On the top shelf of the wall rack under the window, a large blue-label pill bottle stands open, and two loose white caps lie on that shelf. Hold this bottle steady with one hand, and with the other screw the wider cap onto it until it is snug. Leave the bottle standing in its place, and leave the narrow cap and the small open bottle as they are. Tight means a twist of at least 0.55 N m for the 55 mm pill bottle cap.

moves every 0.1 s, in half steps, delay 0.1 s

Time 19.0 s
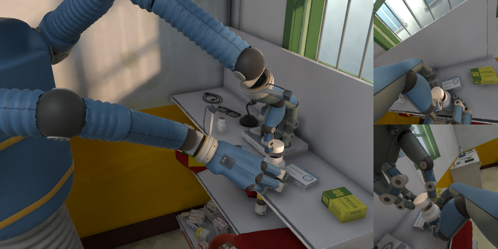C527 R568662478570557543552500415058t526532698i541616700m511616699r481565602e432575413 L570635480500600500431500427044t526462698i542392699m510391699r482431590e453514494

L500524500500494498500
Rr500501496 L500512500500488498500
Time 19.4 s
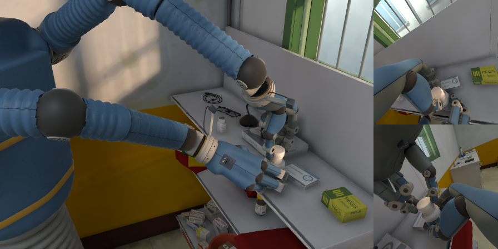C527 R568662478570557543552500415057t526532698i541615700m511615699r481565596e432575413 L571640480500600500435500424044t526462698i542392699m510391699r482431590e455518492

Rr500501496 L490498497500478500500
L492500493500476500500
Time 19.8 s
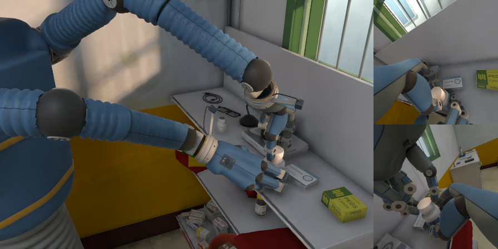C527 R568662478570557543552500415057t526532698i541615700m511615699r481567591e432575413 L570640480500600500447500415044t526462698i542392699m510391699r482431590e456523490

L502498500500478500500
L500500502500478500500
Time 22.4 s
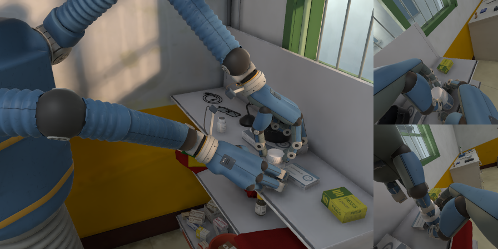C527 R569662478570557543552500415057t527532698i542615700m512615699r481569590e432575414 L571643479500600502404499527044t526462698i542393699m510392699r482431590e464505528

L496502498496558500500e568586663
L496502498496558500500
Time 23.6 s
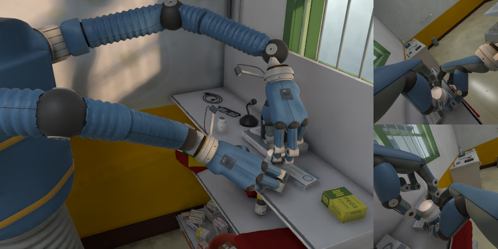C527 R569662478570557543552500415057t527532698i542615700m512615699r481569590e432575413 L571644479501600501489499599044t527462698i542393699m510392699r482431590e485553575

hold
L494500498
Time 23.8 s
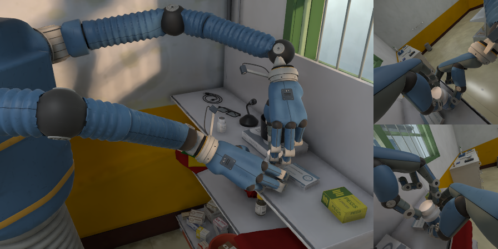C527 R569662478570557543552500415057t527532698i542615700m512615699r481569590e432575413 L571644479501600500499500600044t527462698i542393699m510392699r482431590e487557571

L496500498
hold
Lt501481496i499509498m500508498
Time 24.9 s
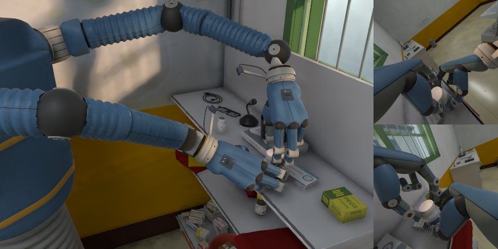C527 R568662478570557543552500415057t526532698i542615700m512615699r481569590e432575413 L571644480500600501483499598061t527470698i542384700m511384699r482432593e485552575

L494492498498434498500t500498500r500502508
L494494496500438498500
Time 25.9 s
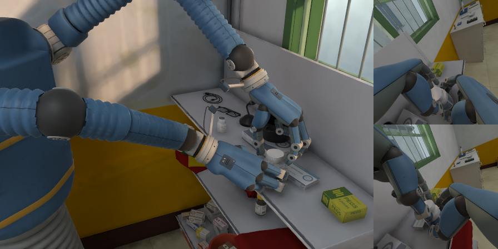C527 R568662478570557543553500415057t526532698i542615700m512615699r481569590e432575413 L570644480500600498410501543065t526471698i542380700m511380699r482435606e470510548

R496496500 L498494498504442498500
L498494498504432498500
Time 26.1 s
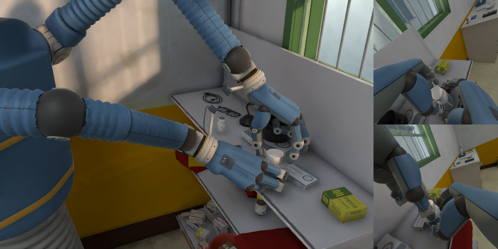C527 R568662478570557543552500415057t526532698i542615700m512615699r481569590e432575413 L570644480500600498404500527065t526471698i542380700m511380699r482435606e466506536

L496496498504424498500e473528368
L494496496504422498500t500495500i500505500m501504500
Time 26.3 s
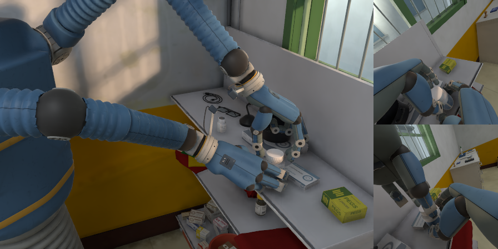C527 R568662478570557543553500415057t526532698i542615700m512615699r481569590e432575413 L571643480500600498400500507065t526471698i542380700m511380699r482435606e461504523

L496496496504426498500
L494496496504440500500t500495500i500505500m500504500
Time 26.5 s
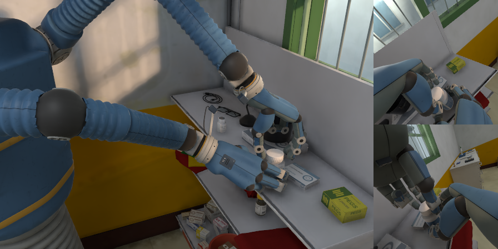C527 R568662478570557543552500415057t526532698i542615700m512615699r481569590e432575413 L571643480500600498402500482063t526470698i542381700m511381699r482435606e458506512

L494496496504464500500t500496500i500505500m500504500
Lt500496500i500505500m500504500
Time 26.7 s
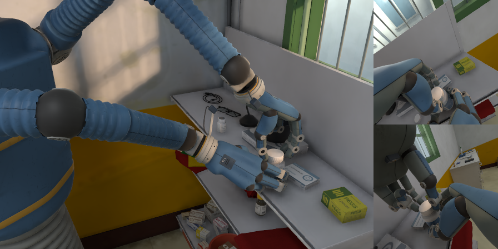C527 R568662478570557543552500415057t526532698i542615700m512615699r481569590e432575413 L571643480500600499408500461057t526466698i542385700m511384699r482435606e456509505

Lt500496500i500505500m500504500
L498496500t500501500i500505500m500504500
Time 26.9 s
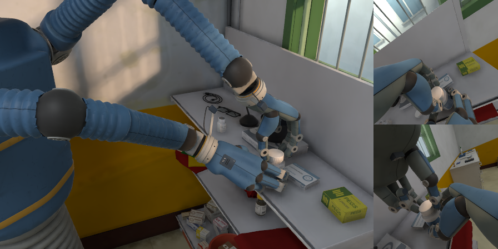C527 R568662478570557543552500415057t526532698i542615700m512615699r481569590e432575413 L570643480500600500411500455051t527464698i542388700m511386699r482435606e456510503

Lt500501500i500505500m500504500
Lt501490498i499503499m500503499r500500499
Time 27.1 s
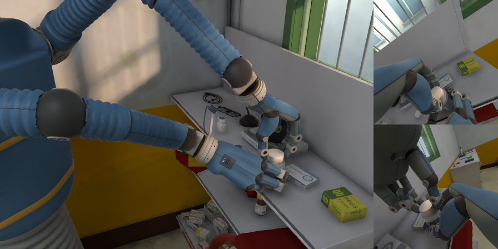C527 R568662478570557543552500415057t526532698i542615700m512615699r481569590e432575413 L570643480500600500411500455049t526464698i542390700m511388699r482435606e456510503

L498498498t502477495i499507498m500506498r500500495
L498500498500510500500t503466492i498512497m499511496
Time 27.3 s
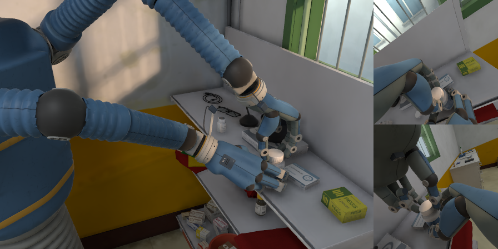C527 R568662478570557543552500415057t526532698i542615700m512615699r481569590e432575413 L571643480500600500410500455048t526465698i542392700m511390699r482435606e456510503

L498500498500532500500i498514497m499513496r500500495
L498500500500554500500t502469492i498515496m499514495r500500495
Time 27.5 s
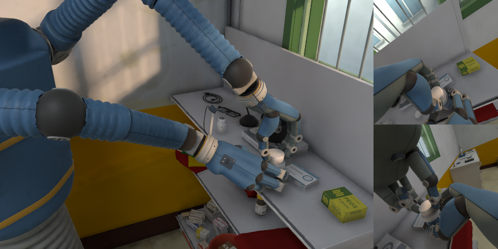C527 R569662478570557543552500415057t526532698i542615700m512615699r481569590e432575413 L571644480500600500410500457045t527461698i542391700m511389699r482435602e457510503

L496500500500570500500
L496500500498578500500r500499496
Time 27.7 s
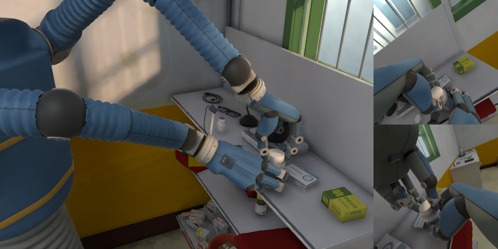C527 R569662478570557543552500415057t527532698i542615700m512615699r481569590e432575414 L571644479500600501404500471045t527461698i542391700m510390699r482435600e457508507

L496500500498578500500m500513496r500499496
L498500500498570500500e564522639
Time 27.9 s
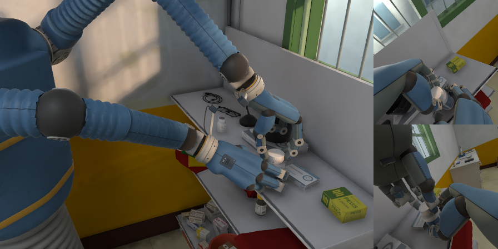C527 R569662478570557543552500415057t527532698i542615700m512615699r481569590e432575414 L571644479500600501400500495044t526461698i542392699m510390699r482435597e459506515

L496500498498564500500r500499496e568540645
L496502498498560500500e569558655
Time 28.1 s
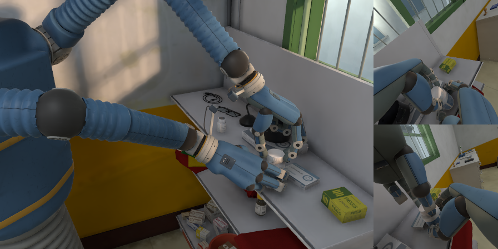C527 R569662478570557543552500415057t527532698i542615700m512615699r481569590e432575414 L571644480500600501402500518044t526461698i542392699m511390699r482434594e463505527

L496502498498558500500r500498497e570580667
L496500498496556502500e570602669
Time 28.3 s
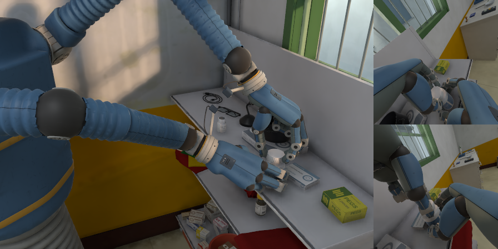C527 R569662478570557543552500415057t527532698i542615700m512615699r481569590e432575413 L571644479500600502407500537044t526461698i542392699m511390699r482433592e467507539

L498500500496556502500r499498498
L498500500496558502500
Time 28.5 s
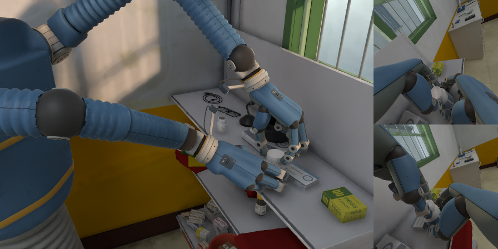C527 R569662478570557543552500415057t527532698i542615700m512615699r481569590e432575413 L570644479500600502415499553044t526461698i542392699m511390699r482432591e472513553

L498500500496558500500
L498500502494558502500
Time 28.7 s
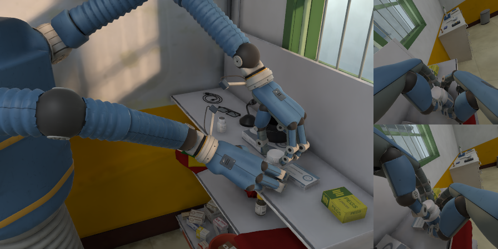C527 R569662478570557543552501415057t528532698i542615700m511615699r481569590e432575413 L571644479500600503426498568044t526461698i542392699m511390699r481431590e477522566

R494496500 L498500502494562502500
L498500502494564502500
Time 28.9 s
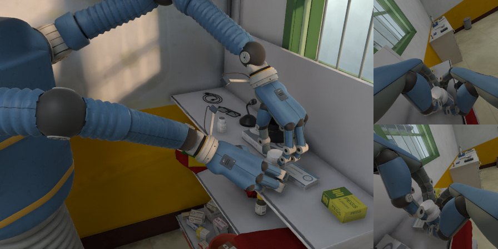C527 R569662478570557543552501415057t528532698i542615700m511615699r481569590e432575413 L571644479501600503440498580044t526461698i542392699m511390699r481431590e480533575

L496500500496566502500
R494496502 L496500500496566502500
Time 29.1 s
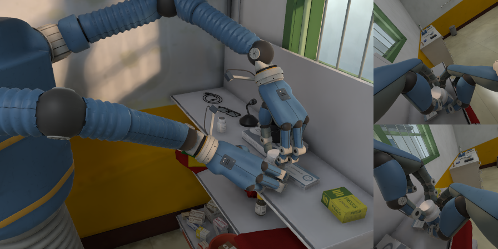C527 R569662478570557543552501415057t528532698i542615700m512615699r481569590e432575413 L571644479501600502458499591044t526461698i542392699m511390699r481431590e483544578

L494500498498566500500
L494500498498548500500
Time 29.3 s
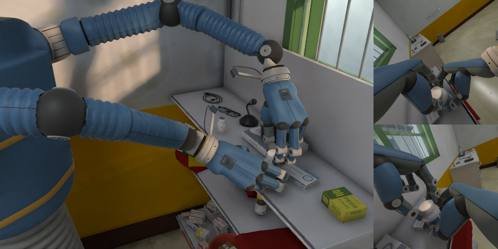C527 R569662478570557543552501415057t528532698i542615700m512615699r481569590e432575413 L571644479500600501478499597044t527461698i542392699m511390699r481431590e485552576

hold
L494500500500508500500
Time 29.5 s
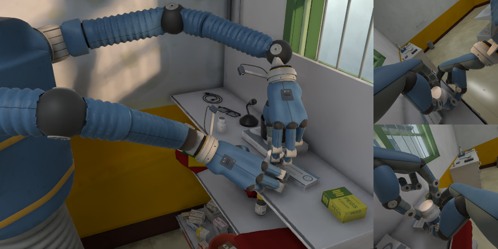C527 R569662478570557543552501415057t528532698i542615700m512615699r481569590e432575413 L571644479501600500496500600044t527461698i542392699m511390699r481431590e487556572

R494496504
L496500498500500500500
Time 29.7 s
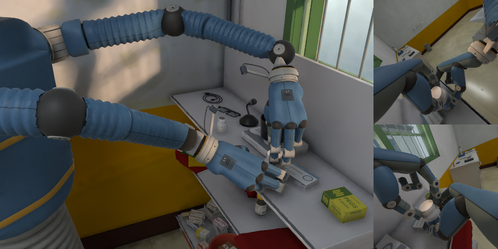C527 R569662478570557543552501415057t528532698i542615700m512615699r481569590e432575413 L571644479500600500499500600044t527461698i542392699m511390699r481431590e487557571

hold
Rt500533492 Lt502473493i498512497m500511496
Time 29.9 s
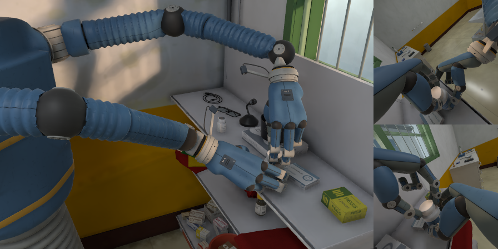C527 R569662478570557543552500415057t527532698i542615700m512615699r481569590e432575413 L570644479501600500500500600044t526461698i542392699m511390699r481431590e487557571

L496498498t501489498i499505499m500505499
L496496500t500501500i500499500m500499500
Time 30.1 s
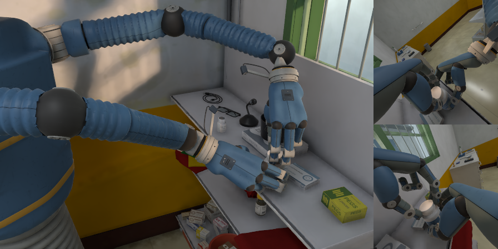C527 R569662478570557543552500415057t527532698i542615700m512615699r481569590e432575413 L571644479500600500499500600045t526461698i542392699m511390699r481431590e487557571

L496494500t500502500i500498500m500498500
R494496502 L496494500t500502500i500497500m500497500
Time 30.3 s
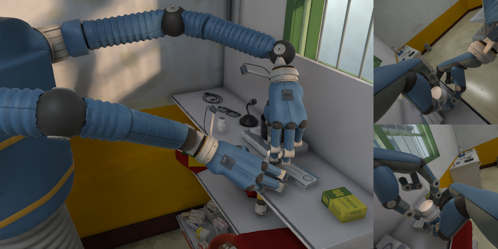C527 R569662478570557543552501415057t527532698i542615700m512615699r481569590e432575413 L571644479500600500499500600047t527463698i542392699m511390699r481431590e487557571

L496494500500480500500t499502500i500496500m500496500
L496494500500456500500t499507500i500491500m500492500r500502506e492484529
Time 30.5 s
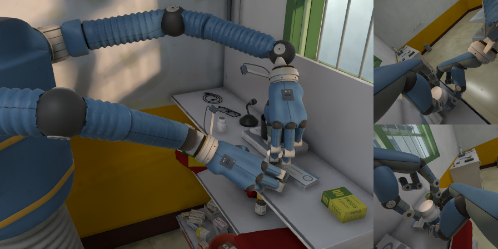C527 R569662478570557543552500415057t526532698i542615700m512615699r481569590e432575413 L571644479500600500499500600050t527465698i542390699m511388699r481431590e487557571

L496494502500440498500t499507499i500492500r501504510
L494494500500436498500t500505499i500494500r501503512
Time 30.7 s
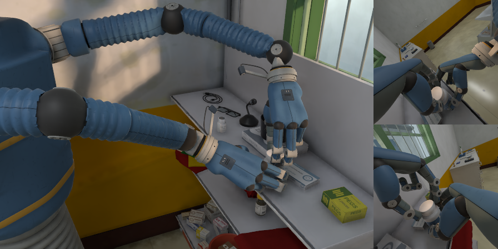C527 R568662478570557543552500415057t526532698i542615700m512615699r481569590e432574413 L571644479500600501487499599057t527467698i542386699m511384699r481432591e486555574

L494492500500436498500t500501500r501501509
L494492496500436498500r500500506
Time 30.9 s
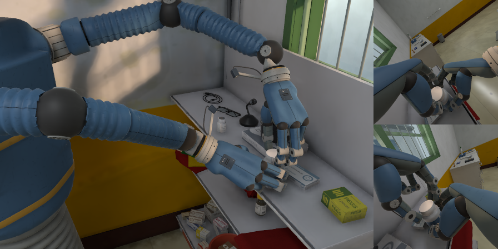C527 R568662478570557543552500415057t526532698i542615700m512615699r481569590e432574413 L571644480500600501467499594066t526472697i542381699m511380699r482435599e484549579

L494494496500440498500t500499500r500501504
R496496498 L494494498500444498500t500499500e482416439
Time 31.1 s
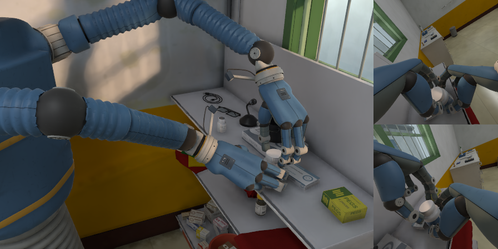C527 R568662478570557543552500415057t526532698i542615700m512615699r481569590e432575413 L571644480500600501448499586066t526472698i542380699m511380699r482435604e482540579

R496496498 L494494500500446498500r500500501
L494494500502446498500
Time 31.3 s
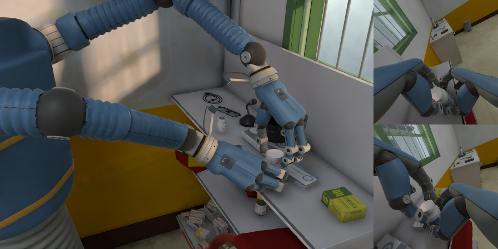C527 R568662478570557543552500415057t526532698i542615700m512615699r481569590e432575413 L571644479500600500433500574066t526471698i542380699m511380699r482436606e479530574

L496494500502446498500e470418357
L496494498504446498500e469436351
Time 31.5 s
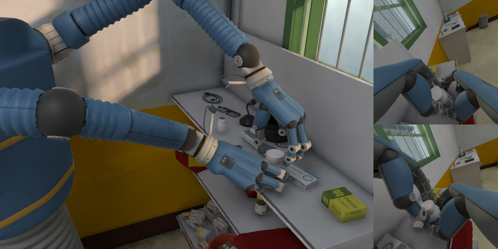C527 R568662478570557543552500415057t526532698i542615700m512615699r481569590e432575413 L570644479500600499421501562065t526471698i542380699m511380699r482435606e476520565

L496494498504446498500e470458355
L496494498506446498500
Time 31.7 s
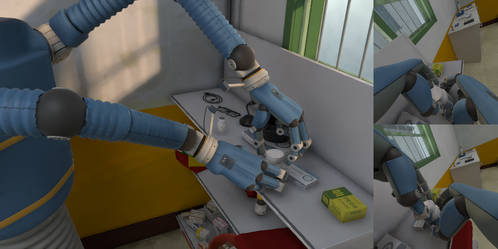C527 R568662478570557543553500415057t526532698i542615700m512615699r481569590e432575413 L570644479500600498412501547065t526471698i542380699m511380699r482435606e471512552

R496496500 L496496500506446498500e471492368
L496496498504438498500
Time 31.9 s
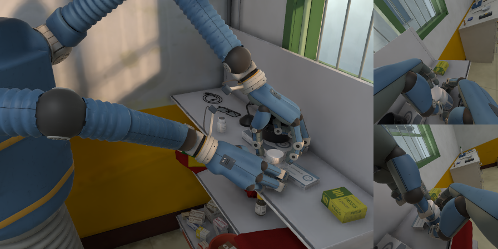C527 R568662478570557543553500415057t526532698i542615700m512615699r481569590e432575413 L570644480500600498405500531065t526471698i542380699m511380699r482435606e467507539

L496496498504428498500
R496496500 L496496498504420498500t500497500i500503500m500502500
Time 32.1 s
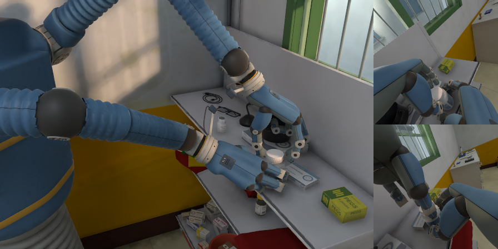C527 R568662478570557543552500415057t526532698i542615700m512615699r481569590e432575413 L571644480500600498401500513065t526471698i542380699m511380699r482435606e463505527

L494496496504422500500t500495500i500504500m500504500
L494498496504430500500i500504500
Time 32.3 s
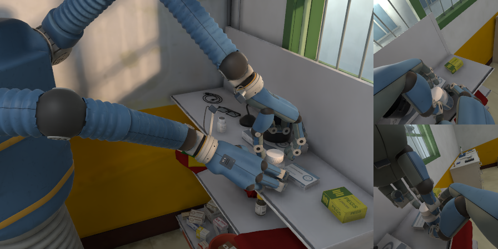C527 R568662478570557543552500415057t526532698i542615700m512615699r481569590e432575413 L571643480500600498401500487064t526470698i542380699m511380699r482435606e459505515

Rt503533493m499483495 L494498498504454500500t500496500i500504500m500504500
L494498498504478500500t500497500i500504500m500504500
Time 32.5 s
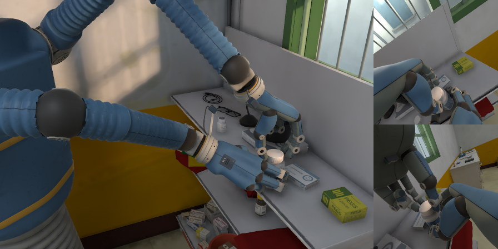C527 R568662478570557543552500415057t526532698i542615700m512615699r481569590e432575413 L571643480500600499407500464058t526467698i542384699m511384699r482435606e457508507

Lt500497500i500504500
Lt500497500i500504500m500504500
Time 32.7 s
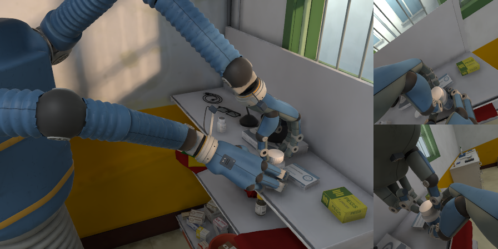C527 R569662478570557543552500415057t526532698i542615700m512615699r481569590e432575413 L570644480500600500411500455054t527465698i542386699m511386699r482435606e457510504

L498496500t500496500i500504500m500504500
Lt500501500i500504500
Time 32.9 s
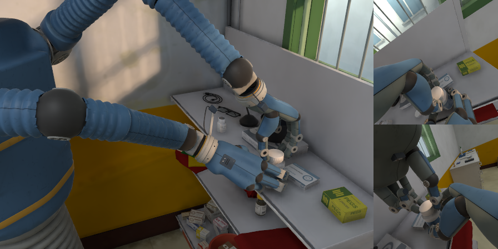C527 R568662478570557543552500415057t526532698i542615700m511615699r481569590e432575413 L570644480500600500411500455051t526464698i542389699m511388699r482435606e457510504

Li500504500m500498500
L498498498500502498500t500496499i500501500m500501500
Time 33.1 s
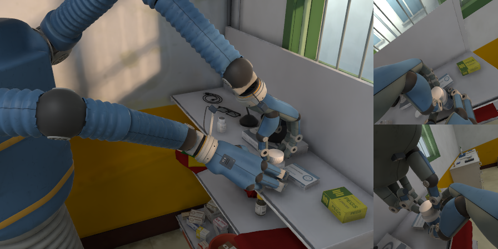C527 R568662478570557543552500415057t526532698i542615700m511615699r481569590e432575413 L571644480500600500411500455049t526464698i542391699m511389699r482435606e457510504

L496500498500518498500t501482497i499505499m500506498r500500497
L496500498500540500500t502471494i498510498m500512497r500500495e525500542
